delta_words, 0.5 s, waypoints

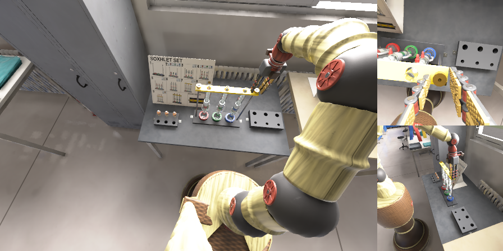R 372 630 504, 0 100 1, 100 0 6, 38. Base. Camera 1737, 0 91 42, 100 0 0

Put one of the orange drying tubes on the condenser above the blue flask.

R left 6 up 24 near 2 ccw 1 open 7 B500500500
